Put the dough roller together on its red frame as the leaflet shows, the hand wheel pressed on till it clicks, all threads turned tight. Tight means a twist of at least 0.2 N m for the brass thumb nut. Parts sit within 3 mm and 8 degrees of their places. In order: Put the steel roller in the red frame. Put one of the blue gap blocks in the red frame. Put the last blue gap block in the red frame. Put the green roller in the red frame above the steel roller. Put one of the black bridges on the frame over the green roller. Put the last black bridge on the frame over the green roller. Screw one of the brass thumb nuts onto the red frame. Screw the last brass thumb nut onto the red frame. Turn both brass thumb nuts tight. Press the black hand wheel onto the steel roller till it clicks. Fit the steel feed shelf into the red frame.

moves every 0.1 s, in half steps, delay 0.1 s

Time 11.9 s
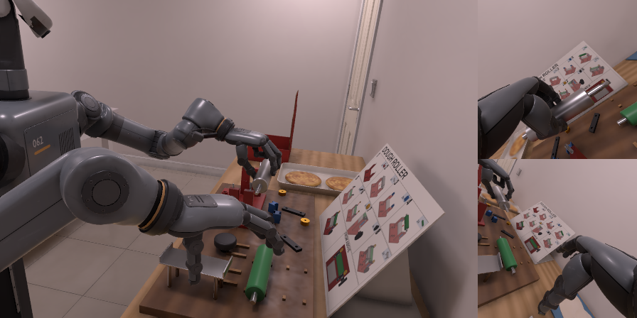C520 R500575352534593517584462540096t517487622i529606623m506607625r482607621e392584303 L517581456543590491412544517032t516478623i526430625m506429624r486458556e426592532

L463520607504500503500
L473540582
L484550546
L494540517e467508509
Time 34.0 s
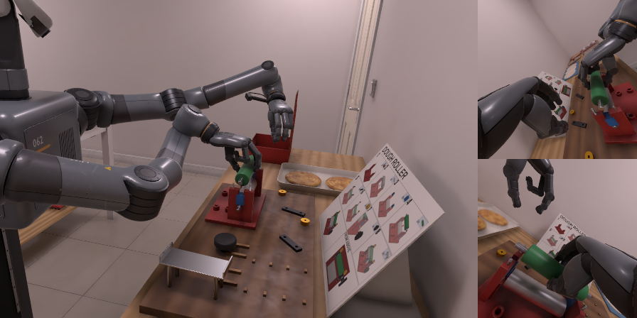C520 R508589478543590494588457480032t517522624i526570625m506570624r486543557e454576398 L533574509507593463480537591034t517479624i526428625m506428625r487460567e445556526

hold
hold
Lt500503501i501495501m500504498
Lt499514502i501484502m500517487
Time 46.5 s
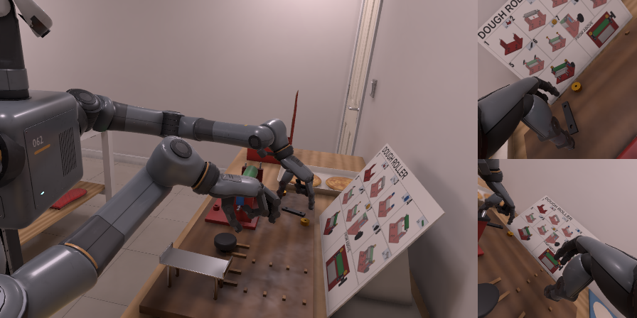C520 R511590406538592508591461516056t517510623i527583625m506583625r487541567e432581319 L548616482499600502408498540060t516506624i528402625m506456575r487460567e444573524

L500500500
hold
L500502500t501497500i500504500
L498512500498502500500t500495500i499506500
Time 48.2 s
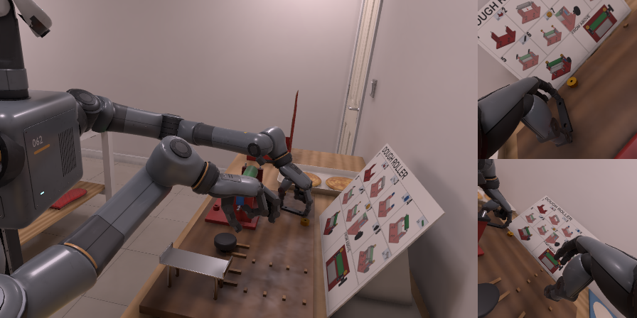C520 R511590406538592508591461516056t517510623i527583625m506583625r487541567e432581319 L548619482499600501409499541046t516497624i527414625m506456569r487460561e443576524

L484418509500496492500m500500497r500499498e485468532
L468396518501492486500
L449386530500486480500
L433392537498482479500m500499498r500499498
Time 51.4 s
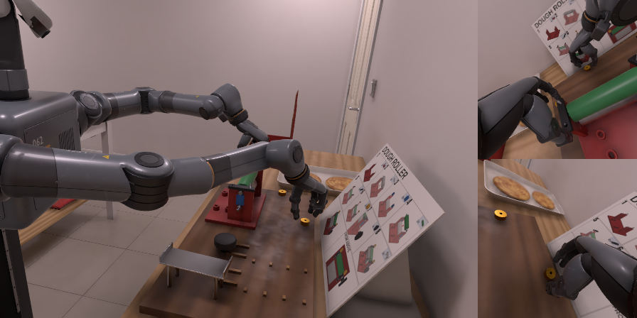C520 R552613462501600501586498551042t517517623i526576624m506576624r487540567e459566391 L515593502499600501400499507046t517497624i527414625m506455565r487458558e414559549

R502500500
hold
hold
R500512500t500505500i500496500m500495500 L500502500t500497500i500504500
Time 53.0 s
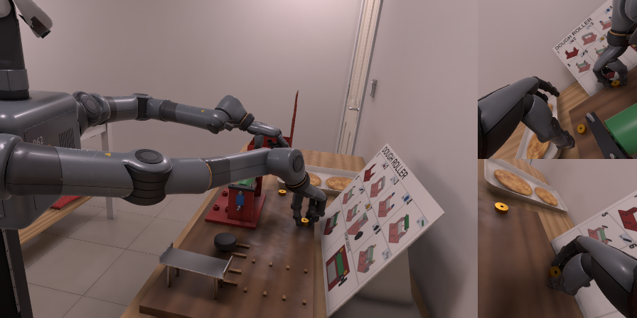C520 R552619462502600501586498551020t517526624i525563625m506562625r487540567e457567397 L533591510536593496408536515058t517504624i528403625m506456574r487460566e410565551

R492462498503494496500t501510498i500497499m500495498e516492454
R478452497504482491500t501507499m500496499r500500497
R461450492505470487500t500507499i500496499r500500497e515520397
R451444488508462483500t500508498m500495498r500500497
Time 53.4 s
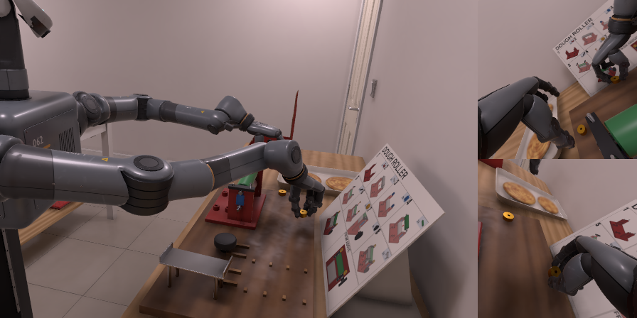C520 R549611462506600503581493559018t517528623i525563625m506562625r487540563e459566387 L533591510536593496408536514058t517504623i528403625m506457574r487459566e410565550

R441438488506452481500t501510498i500495499m500494498r500500497
R429438489502444480500r500500497
R422440490497438483500
R423444488494434491500r500501497
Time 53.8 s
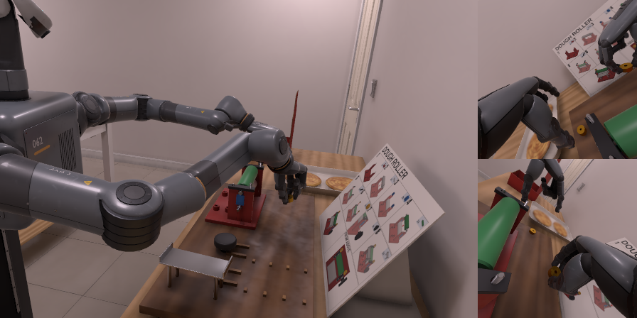C520 R533596459519598511547481586018t517528624i525563625m506561625r487540559e460569362 L533591510536593496408537514058t517504623i528403625m506457574r487459566e410565550

R427450489488436499500
R428454491484436507500
R430458493483438515500t501510497r500501499
R438466495484446519500 L500500502
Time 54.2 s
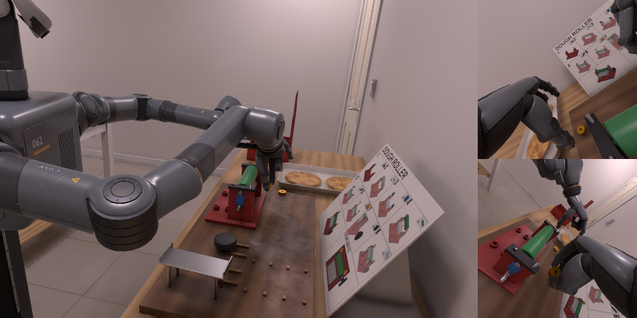C520 R518587456512599507505492600017t517528624i525563625m506561625r487542557e460563360 L533591510536593496408536514058t517504623i528403625m506457574r487459566e410565550

R452480496486458519500
R470492498491470514500
R486496499496484507500
hold
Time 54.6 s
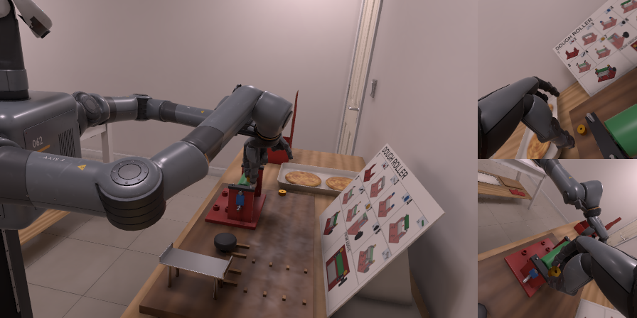C520 R510585455502600501482499598017t517528623i525563625m506561625r486542556e461560365 L533591510536593496408536514058t517504623i528403625m506457574r487459566e410565551

R498498500500500502500
hold
Lm500500501
Lt500502500i500498500m500499507
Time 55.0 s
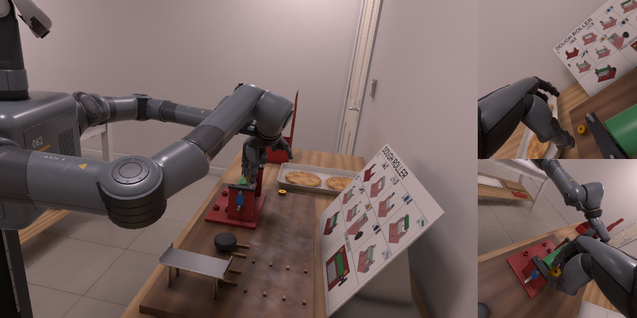C520 R510585455501600501482499598017t517528623i525563625m506561625r486542556e461560366 L533591510536593496408536514058t517504623i528403625m506457575r487459566e410565551

Lt500504500i500495500m500495526
R500500500 Lt500507499i501493499m500471543
Lt500506498i501494498m500447539
Lm500445522
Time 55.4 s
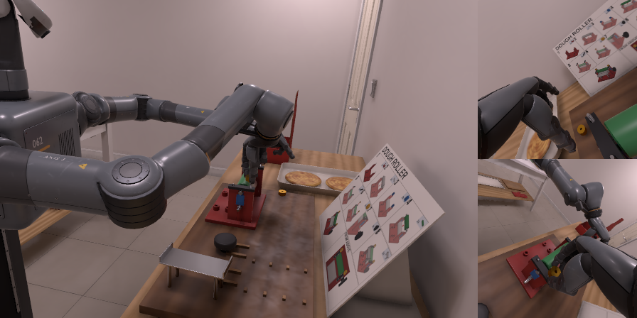C520 R510585455501600501482499598017t517528623i525563625m506561625r486542556e461560366 L533591510536593496408536514074t517510623i529397624m506441612r487459566e410565551

Lm500467504
Li500499500m500484500
hold
hold
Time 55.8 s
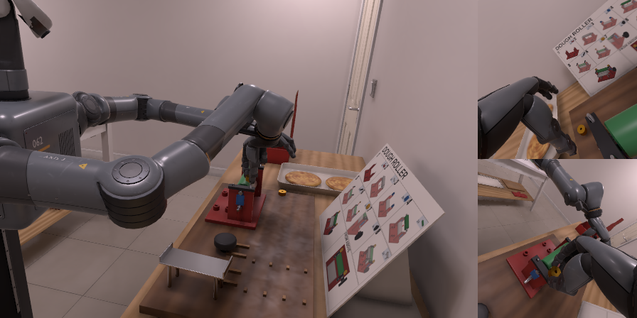C520 R510585455501600501482499598017t517528623i525563625m506561625r486542556e461560366 L533591510536593496408536514096t517512622i529394623m506395624r487459566e410565551

R502500502501500504500 L510516500502504511500t500496502i500503501m500501500
R504500503501500506500 L523538499503506523500t500486502i499512502m500507500
R505502503501500506500 L538570496507508536500t500482502i498516501m500512500
R504506501 L542596495509510543500i499513500m500512500
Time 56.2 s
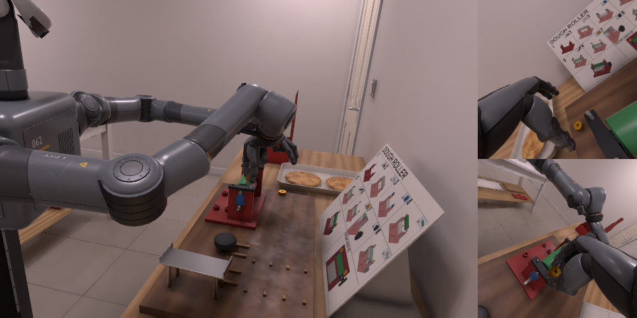C520 R510585455498600501482498598017t517528623i525563625m506561625r486542556e462560367 L535597510525597497405525517087t517504624i528402625m506398625r487459566e415566549

R502508500 L534590493509510537500t500490500i499510500m500512500
R500510498 L522566494507506526500t500489500i499511500m500512500
R496508499 L509534498505502513500t500494500i499512500m500512500
R496506499 Lt500495500i500504500m500512500
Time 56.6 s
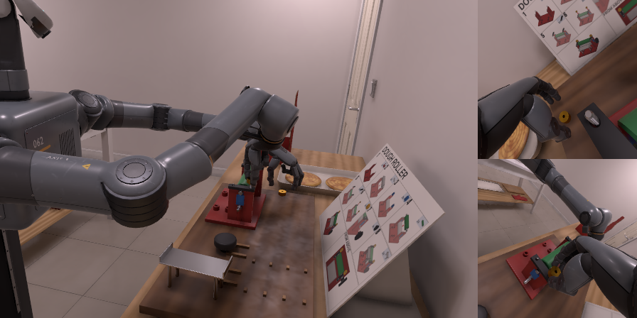C520 R511587455497600502482498598017t517528623i525563625m506561625r486542556e462560368 L541614509500600501403500524056t517488624i527418625m506414625r487459566e430570539

L500498502i500504500m500505500
Lm500505500
L500500500t500497500
Lt500499500m500501500
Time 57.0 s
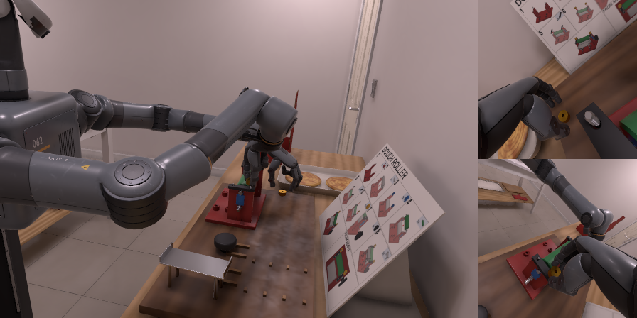C520 R511588455497600502482498598017t517528623i525563625m506561625r486542556e461561368 L541615509500600502403499524045t517485624i526424625m506423625r487459566e431571538

L500500500t500499500i500503500m500502500
R500504502 L500512502t500495500i499505500m500505500
R500510502500504500500 L500522502i499505500
R498508500500520500500e497504475 L500524500t500495500i499505500m500505500
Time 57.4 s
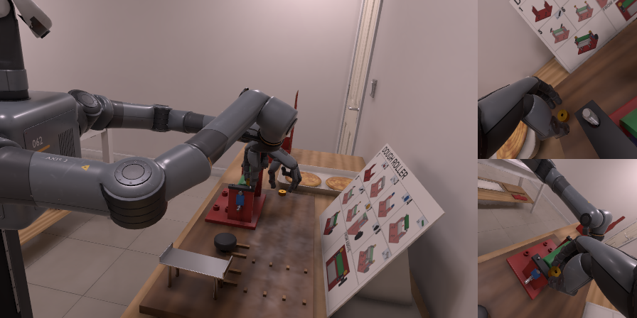C520 R511588455497600502483498598017t517528623i525563625m506561625r486542556e461561368 L541616510500600502403499524039t517482624i526427625m506427625r487459566e431571538

R498502500500536500500e494504460 L500520500t500495500i499506500m500505500
R498502500500544500500 Lt500495500i499506500m500505500
R498502500500544500500 L498502500t500495500i499506500m500505500
R498500500502528500500 Lt500494500i499506500m500505500
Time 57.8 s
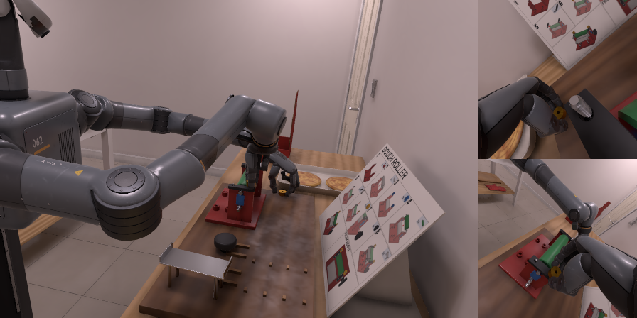C520 R511589455498600503509498600017t516528623i525562625m506560625r486542556e461562361 L541620510500600502403499524026t517476624i525434625m506433625r487459566e431573538

Lt500494500i499506500m500505500
Lt500499500i500502500m500506500
Lm500503499
Lt501493498i500504499
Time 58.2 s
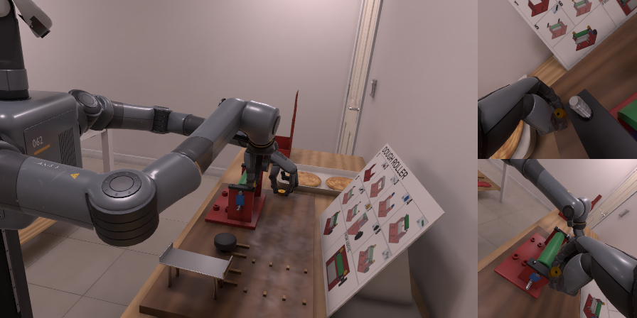C520 R511589455498600504517497599017t516528623i525562625m506561625r486542556e460563358 L541620510500600502403500524020t517474624i525438625m506438625r487459566e431573538

Lt501487497i499506498m500502498r500500498
Rt503510498i500495498r500501500 Lt501488497r500500497
L500496500t501490498
L498480500m500504499r500500497
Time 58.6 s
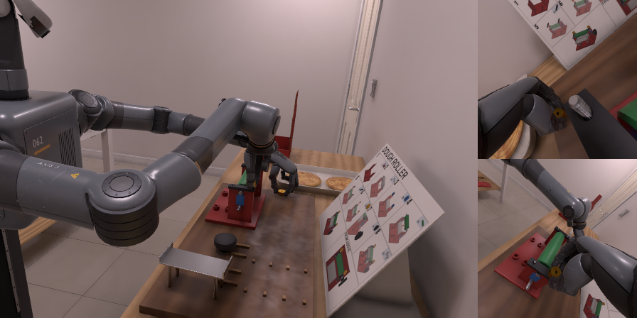C520 R511589455498600504517497599017t516528623i525562624m506561625r486543556e460563358 L541620510500600502403499524018t517472624i525438625m506437624r487459564e431573538

L494460499r500500497
L483434492499500496500
L472416488499498494500r500500497e479464524
L459404483501496494500t501489497i499506498m500504498e470458528
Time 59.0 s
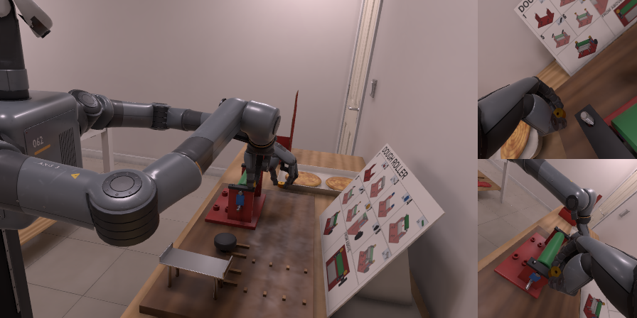C520 R511589455498600504517497599017t516528623i525562624m506560625r486543556e460563358 L538607508503600501403502523018t517472624i525438625m506437625r487459560e428568541

L450400477501494494500r500499497e470456526
L444402474500494498500t502488497i499507498m500505498e471454522
L442410474500494502500t502488497r500499498
L446432474499494506500r500499499
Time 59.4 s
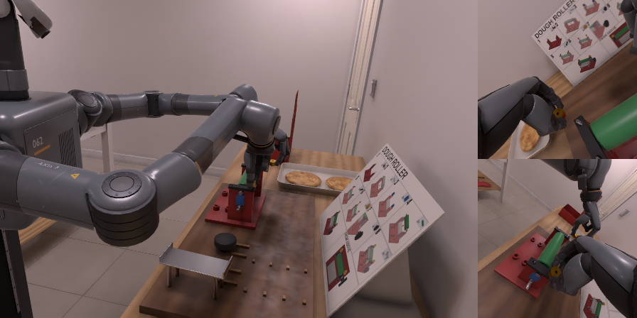C520 R511589455498600504517497599017t516528623i525562624m506560625r486543556e460563359 L527586503505600502402505518018t516472624i525439625m506437624r487458557e421558546

L454462478498496510500r500499499
L469496483498498508500
L482520490499498506500
L493520496
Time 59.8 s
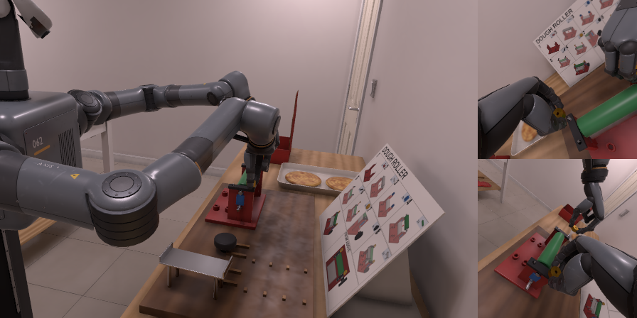C520 R511589455498600504517497599017t516528623i525562624m506561625r486543556e460563359 L520583499501600501401501516018t516472624i525439625m506437624r486457556e420556547

L498508500
hold
Rt504510498
hold
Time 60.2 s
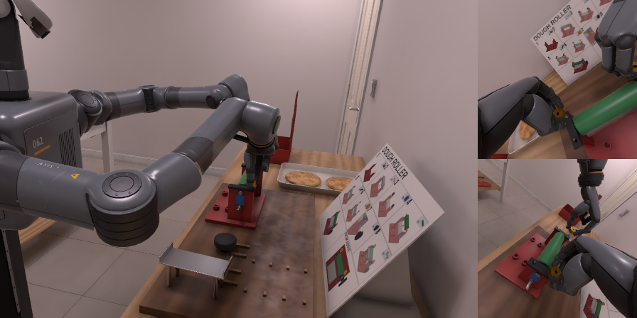C520 R511589455498600504517497599017t517528623i525562624m506560625r486543556e460563358 L520585499500600501401500516018t516472624i525439625m506437624r486457556e419557547

L502500498498500498500
L503502496
L503504496498500500500
L500506498498500500500
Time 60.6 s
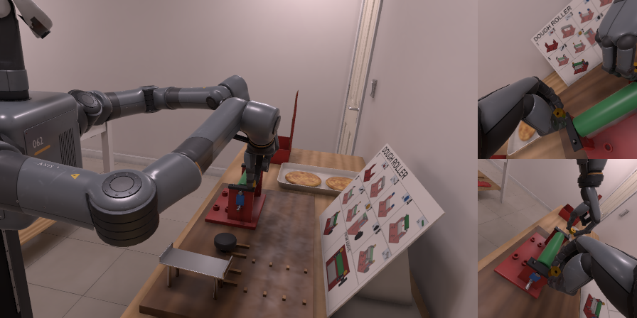C520 R511589455498600504517497599017t518528623i525562624m506560625r486543556e460563358 L520586499501600500401501516018t516472624i525439625m506437624r486457556e419557547

L498508500
L498508500
L500508500
Rt501510498 L500506500
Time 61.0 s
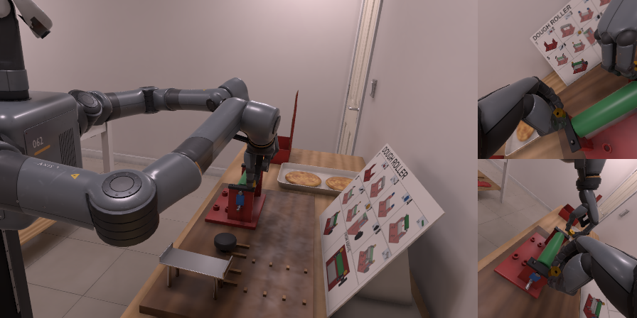C520 R511589455498600504517497599017t518528623i525562624m506560625r486543556e460563358 L521588498501600499401501516018t516472624i525439625m506437624r486457556e419558547

L498504500
L498500500
hold
hold
L500506500
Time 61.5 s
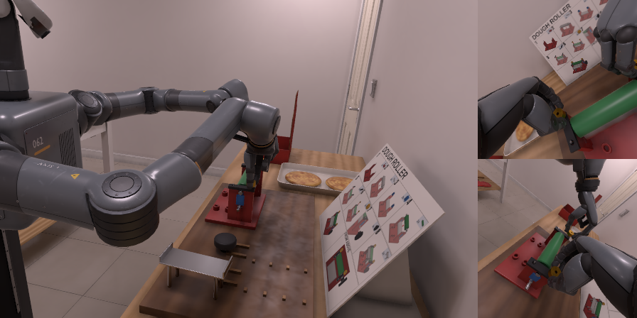C520 R511589455498600504517497599017t517528624i525562624m506560625r486543556e460563358 L521588498501600500401501516018t516472624i525439625m506437625r486457556e419558547

L500510500500502500500
L498508500500520500500
L498502502500538500500
L498502500500544500500
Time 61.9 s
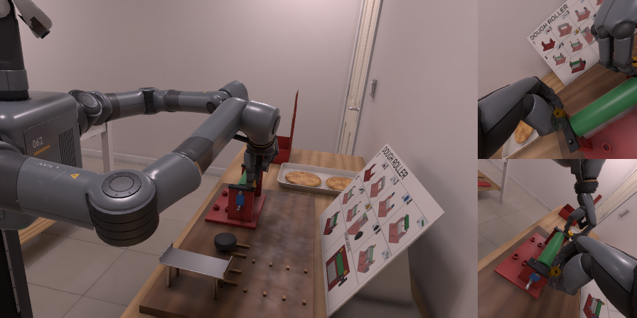C520 R511589455498600504517497599017t517528624i525563624m506561625r486543556e460563358 L521590498501600500403501526017t517472624i525439625m506438624r486457556e418558548

L500502500500542500500
L500502500500528500500
hold
hold
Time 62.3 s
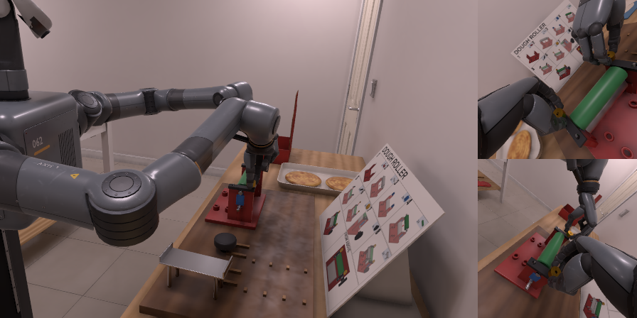C520 R511589455498600504517497599017t517528624i525562624m506560625r486543556e460563358 L520590498500600499412501548017t517472624i525439625m506438624r486457556e419559547

hold
R498500502500500498500t500505499i500498500m500498499 L500500502501500496500t501494499i500503499m500502499
R502498500501500494500t500499500i500499500m500499500 L498496500499500494500t500501500i500501500m500501500
R531498507i500501500m500501500 L492496472i500499500m500499500
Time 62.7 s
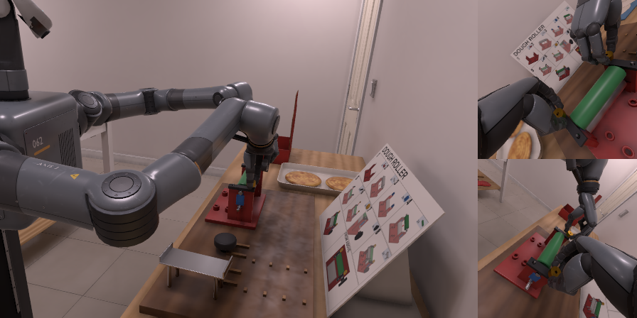C520 R511589455499600504517496599018t517527624i525563625m506561625r486543556e460563358 L520590498502600500413502549018t517473624i525439625m506438624r486457556e419559547

R554500515t500499500i500502500m500502500 L489498447t500501500i500498500m500498500
R517500524t500500499i500503500m500503500e506484528 L514502474t500502500i500497500m500498500
R462500527t500495500i501506500m500510500r500499503e501496496 L543500529t500506500i501490500m500493500r500501504
R427498515t500496500i501506500r500499505e496508471 L542498564t500504500m500493500r500502506
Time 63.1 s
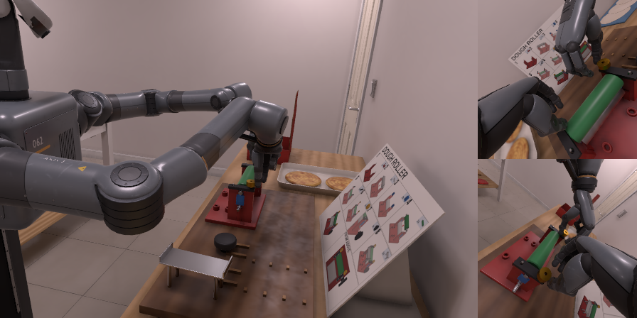C520 R515589459501600504517496599023t515524623i525565625m506563625r486543557e461561364 L522590493503600499413503549023t518475624i525436625m506435625r486457557e421560546

R413500504500500500500r500499505 L524498581t494500499i501494500r500502507
R438500485t507507500r500499505 L501498582t488496499r500501505
R483504466t502503500r500499505 L479504553t491490499r500500504
R528502453t500501500r500499504 L456506497t497497500
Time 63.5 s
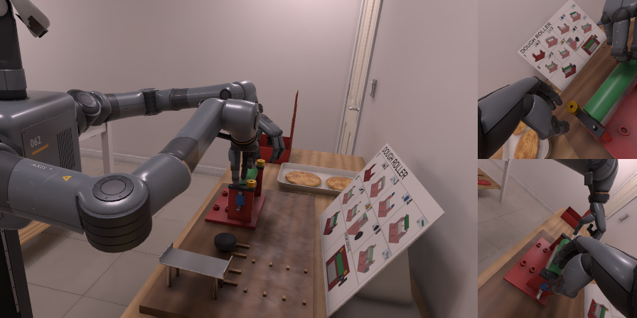C520 R502588457502600504517496599033t517522624i526571625m506571625r487541563e459563355 L524589507503600499412503548034t518479624i526429625m506429625r487460564e420559547

R557500453 L446496448t499499500
R574496470 L455496423502502500500e486488507
R578500490m500492498 L467502411t501500500i499510499e511498496
R558500516 L495502425i499511498m500506499
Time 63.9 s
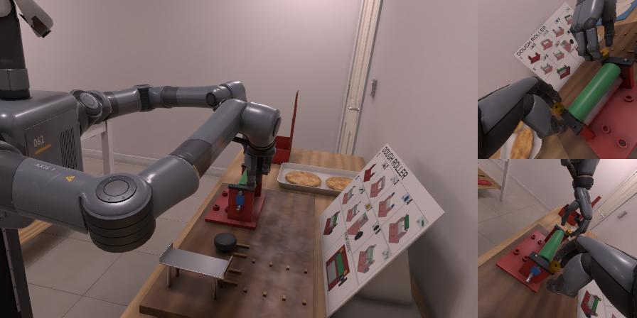C520 R514589452501600504516496599036t517522624i526577625m506573625r487541566e459563355 L516589498504600499412504548038t516477624i526425625m506421626r487459566e413557550

R520500541i500496500m500499500 L527498459i500503499m500507498
R477498550i500499500 L549500508i500499500m500502500
R442500545 L555500550
R424500523e494506468 L540500572m500499500
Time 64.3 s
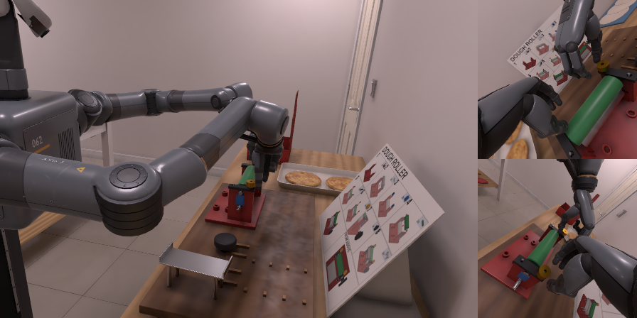C520 R515589458501600504517496599033t516521624i526570625m506571625r487541566e461561363 L522590493502600499413502549032t518478624i526429624m506430625r487459566e421560546

R417500505t504504500e491504455 L524498581t494498500
R442500484t506509500e488508450 L502500576t491491499
R482504461t501503500e486508450 L476506544t495493499
R527502450 L454502494t499498499
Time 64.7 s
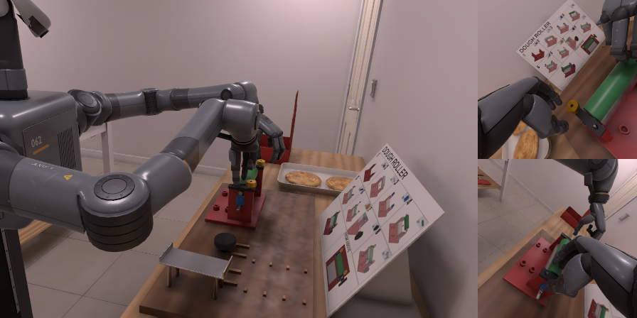C520 R502589457501600504517496599031t517523624i526571625m506571625r487541566e459563355 L524589507503600499413503549033t518478624i526429625m506429624r487459566e420559546

R557500453 L442496447t499500500
R575496475 L454496427
R580500490m500492498 L471502414i499512499
R558500514 L495502425i499512499m500507499
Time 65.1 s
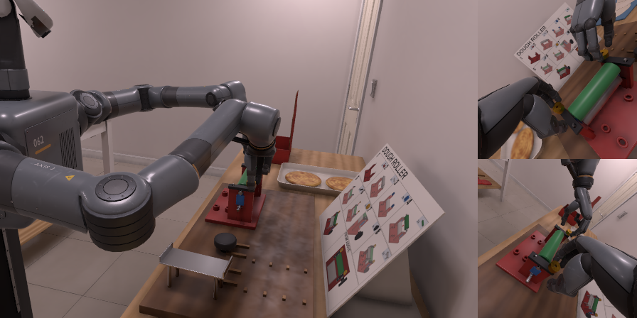C520 R514589452501600504516496599035t517523624i526576625m506573625r487541566e459563354 L516589499504600499412504548039t516478624i526424625m506420626r487459566e413556550

R520498541 L525498458i500503500m500508499
R475498550 L547500508m500502500
R442500543 L555502548i500498500
R426500523e493506466 L542500570m500499500
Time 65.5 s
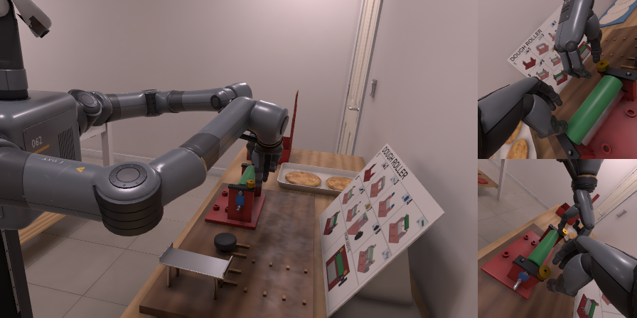C520 R514589459501600503517496598035t513519624i526571625m506571624r487541566e461562362 L523590494502600499413502549033t522480624i526430625m506430625r487459566e423561545

R417500505e491508457 L526498581
R442502484t507508499e488508450 L502500578t489490499
R482504461t502503500 L474506544t495492499
R525500450 L453502492t499498500
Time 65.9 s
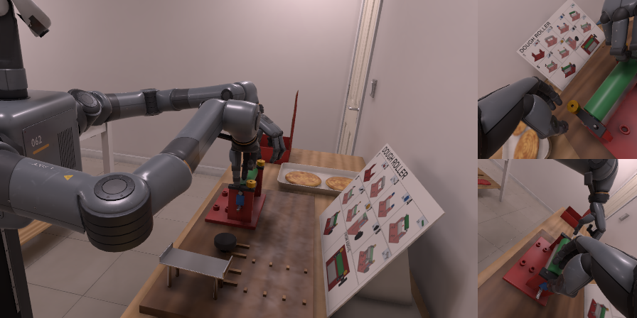C520 R502589456501600504517496599031t518523623i526571625m506571624r487541566e458563352 L523590508503600499413503549032t516477624i526429625m506429625r487459566e418559548

R557498455t499499500 L444496447t501500500e460478516
R575498475 L454498427
R580500490 L471500416i499512499
R556500514m500496499 L495500425i499512499
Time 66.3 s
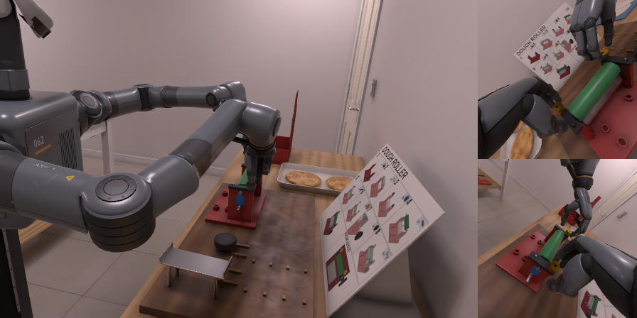C520 R514589452501600504516496599035t517522624i526576625m506572625r487541566e459563354 L516589499504600499412503548038t516477624i526425625m506420626r487459566e413556550

R518498541m500499500 L526496456i500503499m500508498
R477500550 L548500506i500499500m500502500
R443500545m500501500e498502491 L555502548
R424500523e494506468 L542502572m500499500
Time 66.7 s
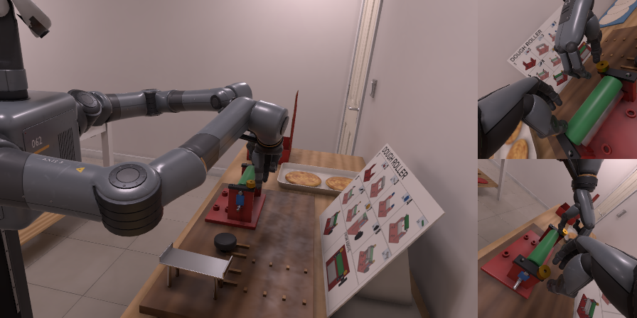C520 R514589459501600503517496598035t513519623i526571625m506571624r487541566e461561362 L523590494502600499413502549033t522479624i526429625m506430625r487459566e423560545

R416500503t504504500e491506455 L526498581
R443500482t506509500 L502500576t488491499
R483504462t502503500 L474506544t495493499
R526502452 L452502494t499498500
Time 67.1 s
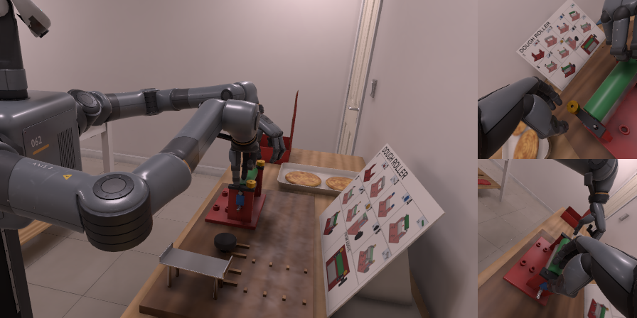C520 R502589456501600504517496599031t517523624i526571625m506571624r487541566e458563352 L523590508503600499413503549032t516478624i526429625m506429624r487459566e418558548

R557498455 L443496449t501500500
R573498474 L456496427
R580500490m500492499 L469500412i499512499
R558500514m500495499 L496502423i499512498
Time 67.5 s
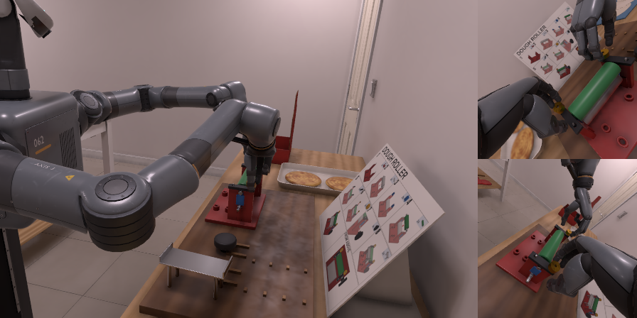C520 R514589452500600504516496599035t517523624i526576625m506573625r487541566e459562354 L516589499504600500412504548039t517477624i526424625m506421626r487459566e413557550

R520498541m500499500 L525498458i500503499m500507499
R477500550 L547498508m500502500
R444500543e498498489 L555502548i500498501
R424500523 L542500572m500499500
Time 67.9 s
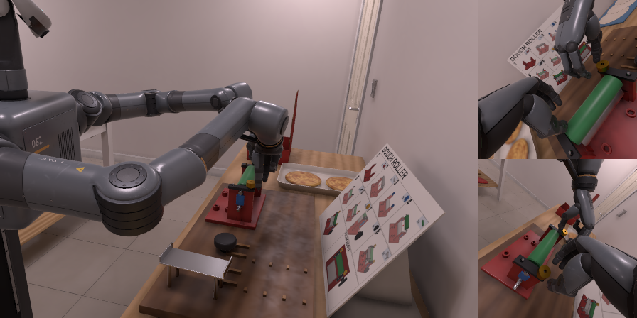C520 R515589458501600504517496599032t516522624i526571625m506571624r487541566e461561363 L522590493502600499413502549031t518478624i526430624m506430624r487459566e421560546

R421500506 L523498576
R475500491t506508500 L493500542t491490499e477486514
R538504475t501503500 L466508487t495492499
R542502474t500501500 L467504471t499498500
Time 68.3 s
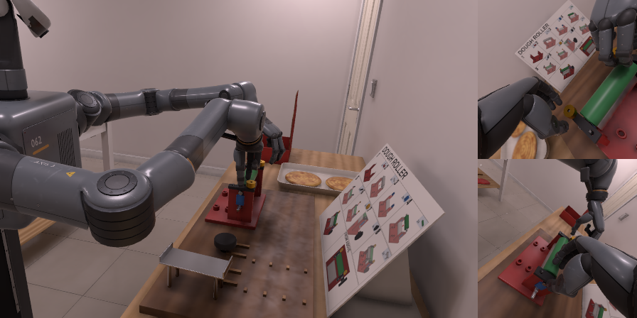C520 R506589458501600504517496599031t518523624i526571625m506571625r487541566e460562357 L523589502503600499413503549033t518478624i526429625m506429624r487459566e421559546

R516498481t499499500 L486496479
hold
L500500500
R502502502
